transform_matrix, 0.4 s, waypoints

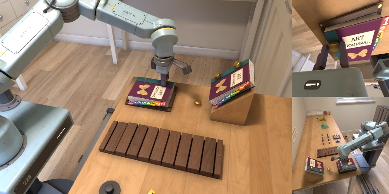R 480 409 58, 0 0 -100, -7 -100 0, 31. Base. Camera 653 -278 611, -26 70 -66, 95 29 -6
matrix: 0.997 -0.072 -0.002 0.480 -0.072 -0.997 0.003 0.409 -0.002 -0.003 -1.000 0.058; gripper: 0.031
base: 0.000 0.000 0.000

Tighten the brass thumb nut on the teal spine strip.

matrix: 0.732 0.681 0.003 0.491 0.681 -0.732 0.007 0.413 0.007 -0.003 -1.000 0.058
